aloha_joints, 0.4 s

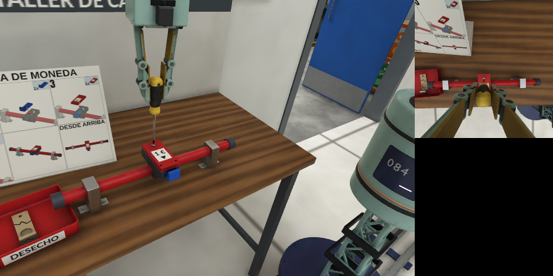R joints 36 40 101 0 39 -116, 663 -462 1109, 0 0 -100, -98 18 0, 32. Torso joints 286. Base. Camera 980 128 1420, -55 -63 -55, -80 59 12
[0.631, 0.696, 1.763, 0.003, 0.680, -2.025, 0.18, 0.286, 0.000, 0.000, 0.000]

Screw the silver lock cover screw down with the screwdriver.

[0.630, 0.707, 1.763, 0.000, 0.671, -1.719, 0.00, 0.286, 0.000, 0.000, 0.000]
